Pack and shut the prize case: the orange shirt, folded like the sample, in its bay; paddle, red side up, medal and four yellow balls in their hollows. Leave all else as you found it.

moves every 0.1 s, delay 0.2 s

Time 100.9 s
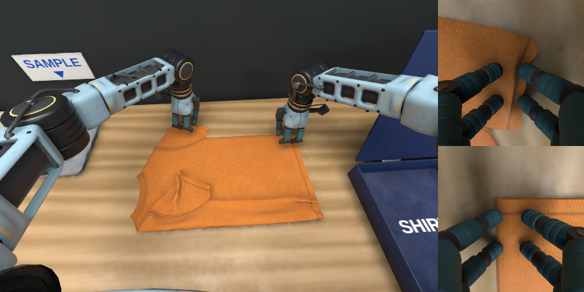C554 R554636355500600500506500400015t519485631i519517631m481516631r481484631e587553292 L474636368500600500528500596011t519512631i519485631m481485631r481514631e430569306 E506554

R500500496t500505500i500496500m500496500r500505500 L499502495t500494500i500505500m500506500r500495500
R500501495t500505500i500496501m500496501r500505500 L499501495t500494500i500505500m500506500r500495500
R500501495t500506500i500496501m500496501r500506500 L498502495t500494500i500506500m500506500r500494500
R500501495t500506499i500495500m500495500r500506499 Lt500499499i500507499m500507499r500494499
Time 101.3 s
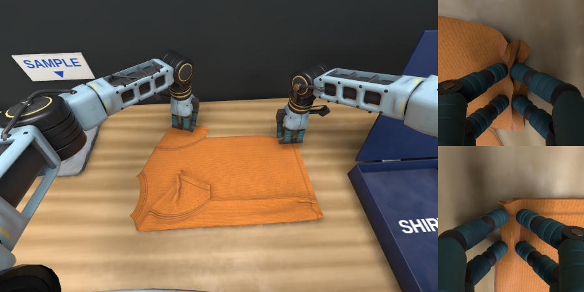C554 R554636354500600500506500400005t519491631i519512631m481512631r481489631e588553291 L474636367500600500528500596001t519506632i519489632m481491632r481509631e428569306 E506554

R500501497t500506500i500495500m500495500r500506500 Li500503499m500508499r500492499
Rt500506499i500494499m500494499r500506499 L499503497t500490495i500512494m500512494r500488494
Rt500502499i500498499m500494499r500507499 Lt500478489i500527484m500527483r500472483
Rt500505498i500496499m500497499r500505498 Lt500470481i500539470m500539468r500459468
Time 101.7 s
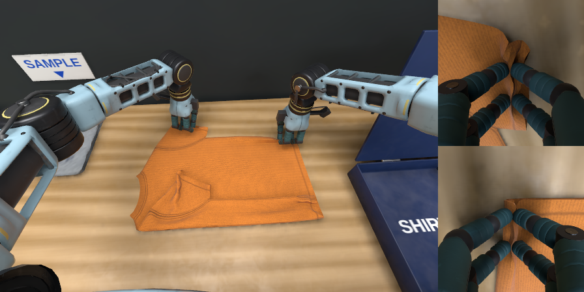C554 R554636353500600500506500400000t519494633i519510632m481508632r481492632e589552291 L473636366500600500528500596000t519507632i519491632m481493633r481509633e427569306 E506554

Rt500516492i500480490m500481490r500521489 Lt500468478i500543466m500542464r500457464
Rt500525485i500466478m500466477r500535476 Li500542466
Rt500532477i500457465m500458465r500543463
L500502499
Rt500528479i500461467
hold
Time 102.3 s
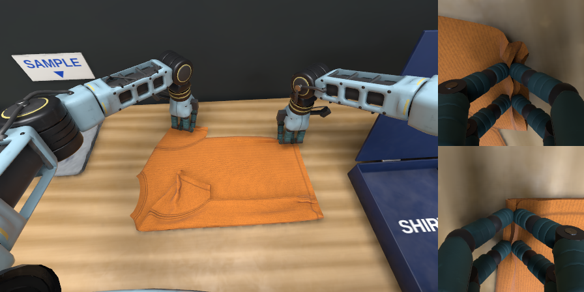C554 R554636353500600500506500400000t519498631i519507631m481507632r481493632e589552291 L473636366500600500528500596000t519505632i519491632m481494632r481508632e427569306 E506554

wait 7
R500500499501500500500 L500498499
R500497498 L500493498500499500500
R500495498502500500500 L500486497500497500500e497491502
R500492497503500500500 L500480496500496500500
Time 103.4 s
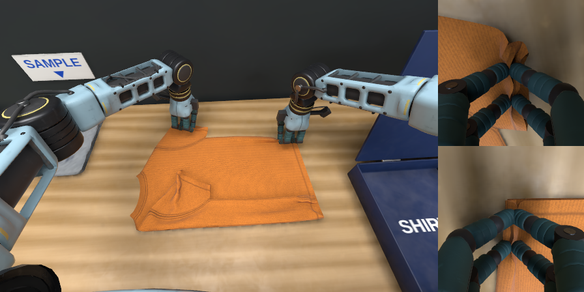C554 R554636353500600500506500400000t519498631i519507631m481507632r481493632e589552291 L473636366500600500528500596000t518505632i519491632m481494632r481508632e427569306 E506554

R500491496504500500500 L500476494500494500500
R499489495504500500500 L500475492500494500500
R500490494504500500500 L500475491500494500500
R500491494504500500500 L500476490501494500500
